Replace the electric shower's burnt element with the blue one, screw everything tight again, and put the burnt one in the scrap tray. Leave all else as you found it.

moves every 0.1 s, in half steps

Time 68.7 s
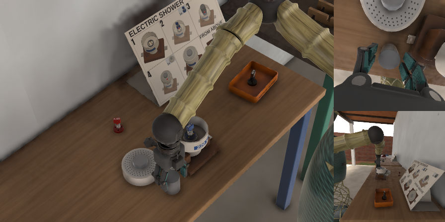C548 R486831476500600500575500566067e562735562

R500500500500500500460
R500498500500500500460
R501498498500500500490
R500496500500500500490
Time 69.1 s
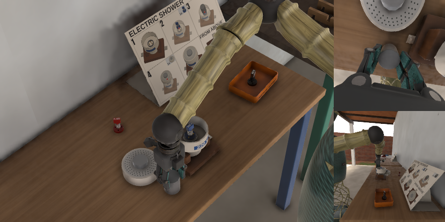C548 R486830476500600500575500566050e562735562

R500490500500498500490
R502474504500492500500
R506454509500482500500
R508434517500472500500e528480516
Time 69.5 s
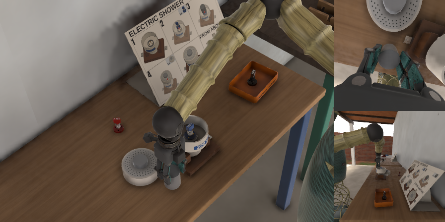C548 R487823478499600500568500573050e564732563

R512418525501462498500e536478522
R515410532501454498500e542474524
R517406536501450498500e545474526
R519408540501448498500e547480527
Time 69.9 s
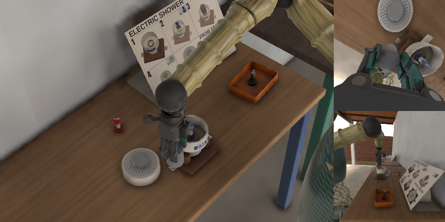C548 R490803485500600500539500592050e573726568

R521418543500448500500e549484528
R525436556500448500500e553498536
R532454567501446498500e557512544
R534482574501446498500
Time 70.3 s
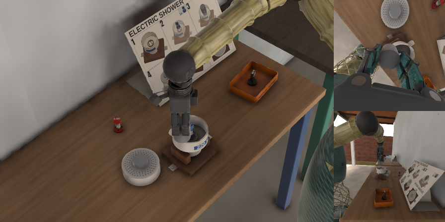C548 R496790498499600500498500600050e585726577

R533508573501448498500
R527532560501448498500e542542538
R518548541501448498500e525550531
R510554524501452498500e510546521
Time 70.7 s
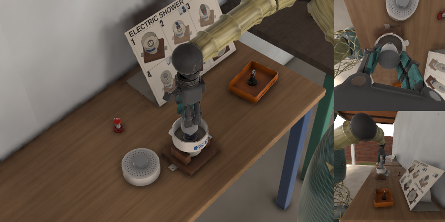C548 R501798510500600500460500592050e595734585

R503552509500458500500e501538513
R502544501500468500500e494538508
R500528500500478500500e494538508
R500514500502488501500e497524505
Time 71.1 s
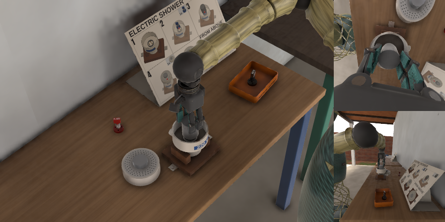C548 R502806510500600500441500580050e595743588

R501506498
R499500497500500500500
hold
hold
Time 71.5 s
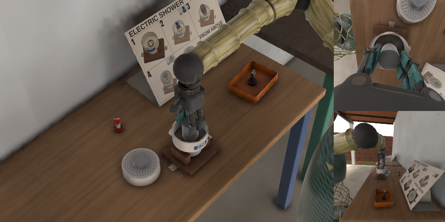C548 R502806510500600500440500580050e594744588

R499504497
R499506497
R499508497
R498506499500504500500
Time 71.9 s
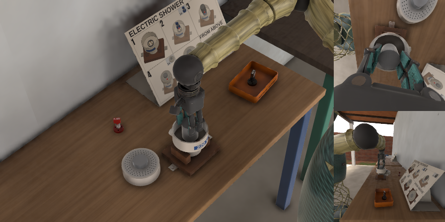C548 R501808510500600500440500580050e594745588

R501504498500520500500
R501504498500540500500e499494497
R500504500500568500500e501492498
R500504500500592500500
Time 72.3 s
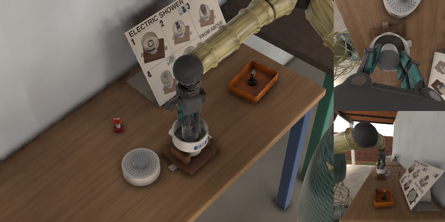C548 R501808510500600500476500597050e594743587

R501504498500602500500e502476494
R501504498500602500500e502478494
R501504498500602500500e502478494
R501504498500604500500
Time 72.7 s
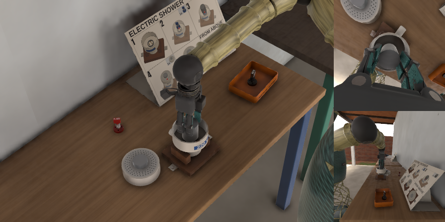C548 R501808510500600500551500586050e595737586

R501504498500604500500e503472492
R501504498500604500500e502478494
R499504497499602502500
R499504497499602502500e502470489
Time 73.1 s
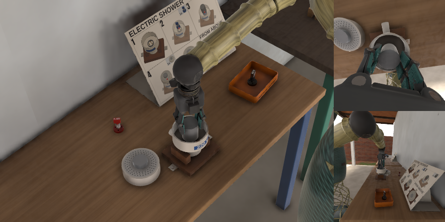C548 R502808511500600500597499525050e595730584

R499504497499604502500e502472489
R499504497499604502500e503468488
R499504497499602502500e502468487
R499504497500602500500e500468486
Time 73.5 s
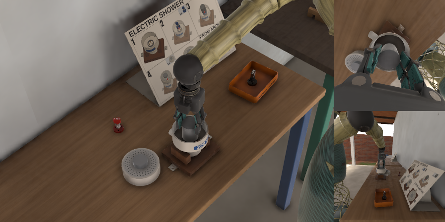C548 R502808511500600500586499449050e596724581

R498504496500604500500e500464483
R498504496500604500500e499462480
R498504496500604500500e499460477
R497504498500606500500e498458474
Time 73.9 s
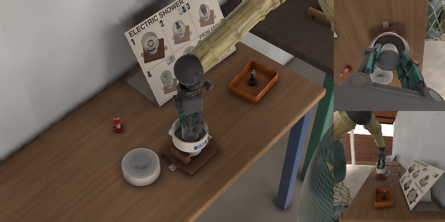C548 R502808510500600500524500403050e596715577

R497502498500606500500e496458473
R497502498500608500500e496456471
R497502498500608500500
R496502499500608500500e496450463
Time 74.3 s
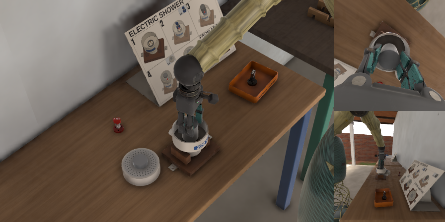C548 R502808510500600500445500416050e596705570

R496502499500608500500e496454463
R496502499500608500500e496450456
R497502501500608500500e495446451
R497502501502608501500e493444447
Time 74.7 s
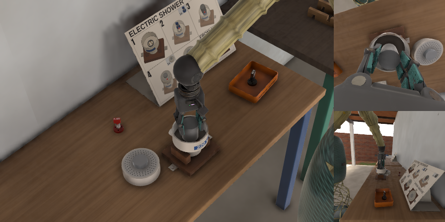C548 R502809510500600499401500483050e595694562

R497502501502608501500
R497502501500608500500e492444434
R497502501500608500500e491448431
R499502502500608500500e487446423
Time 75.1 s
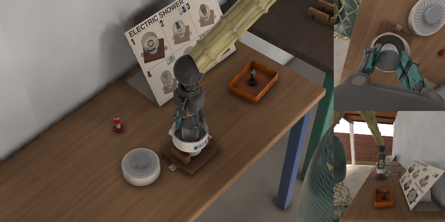C548 R502809510499600499421500561050e594682548

R500502500503594499500e486454428
R500502500503552499500
R500502500501516498500
hold
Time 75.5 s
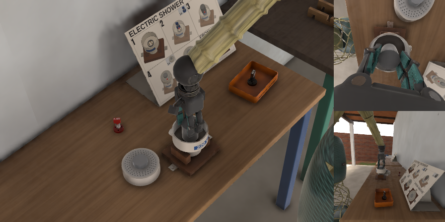C548 R502809510500600500446500584050e592676539

hold
R500502500500498500513
Re496492485
hold
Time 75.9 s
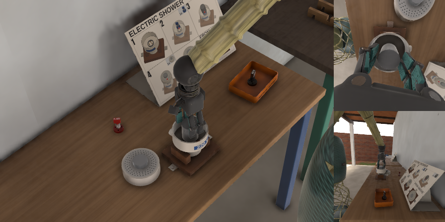C548 R502809510500600499446500584063e592676538

hold
R500498500
Re497490483
R500498500500492500500e495486472
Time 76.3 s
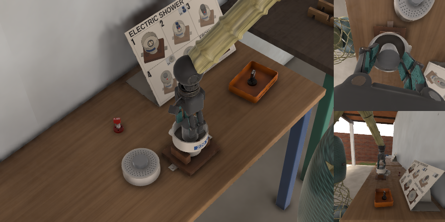C548 R502809511500600499445500584063e591674536

R499498497500468500500e496490481
R501500498500440500500
R502502501502416501500e510532557
R502502501502400501500
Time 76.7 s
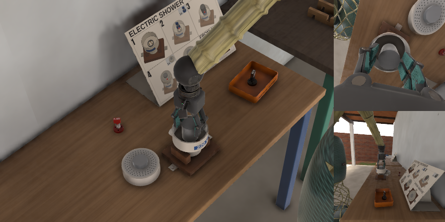C548 R502809510499600500411499546063e592676539

R499500502501396498500e511552577
R498500499501396498500
R500500500500394500500e509556569
R500500500500394500500e508558566
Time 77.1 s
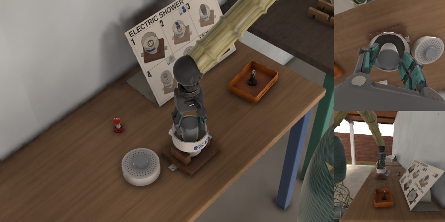C548 R502809510500600500406500467063e594688555

R500500500500394500500e506558559
R500502500500394500500e504554551
R501502498500394500500e503552546
R501500498503394499500e502552540
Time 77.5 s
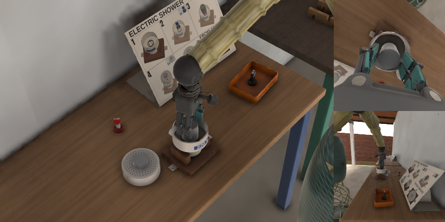C548 R502809510500600500460500408063e596700567

R500500500502396501500
R498500499500396500500e501548534
R499500497501394498500e498550532
R500502500501394498500
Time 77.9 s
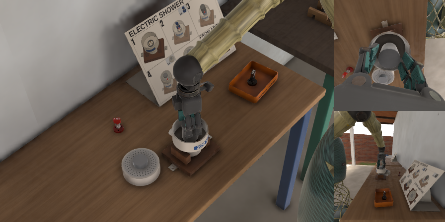C548 R502809510500600500539500408063e596711574

R500502500500394500500e500544524
R501500498500394500500e499546526
R500500500500394500500e499542523
R498500499500396500500e498538518
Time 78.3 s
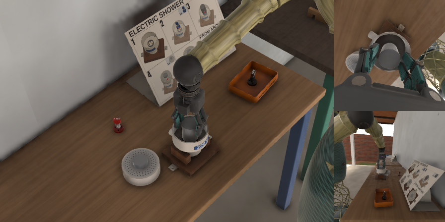C548 R502809510500600500594500465063e596720580

R499500497500398500500e499538516
R501500498500398500500e497538515
R500500500502398501500
R500502500502400501500e498530511
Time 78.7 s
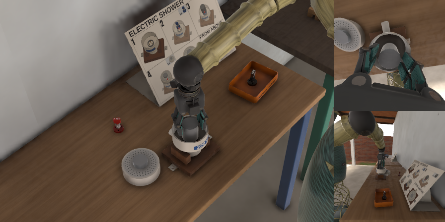C548 R502809510500600500591500541063e595728583

R498498499500400500500e498536513
R500500500501400498500e497536512
R500500500500398500500
R501500498500398500500e499528509
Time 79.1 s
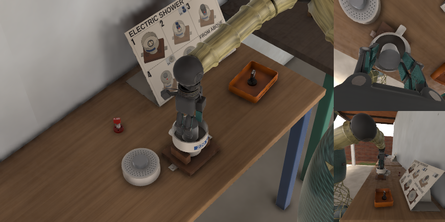C548 R502808510500600500536500593063e595735585

R501500498500400500500e497528508
R501502498500400500500e496530507
R498500499502400501500e497526505
R498500499502400501500e497526505
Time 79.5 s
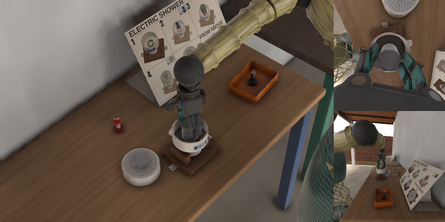C548 R502809510499600500461500592063e594741587

R500500500501426498500
R500500500501466498500
R499500497500492500500
hold
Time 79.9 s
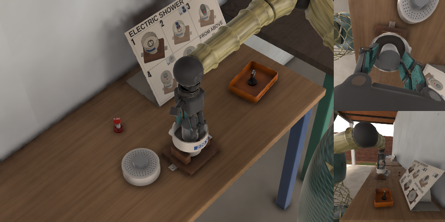C548 R502809510500600500440500580063e594743587

R500500500500502500460
R500500500500502500460
R500500500500500500460
R501500498500500500460
R501500498500500500490
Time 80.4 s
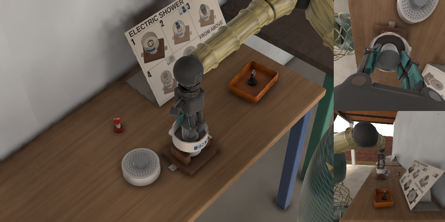C548 R502809510500600500440500580050e594743587

R501500498500500500490
R501500498500500500490
R501500498500516500500e500500500
R501500498500544500500
R501500498500570500500e502484497
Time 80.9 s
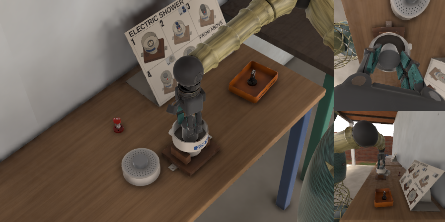C548 R502809510500600500459500591050e594742587

R501500498500588500500e502482497
R501500498500598500500
R501500498500604500500e503470492
R501500498499606502500e504476493
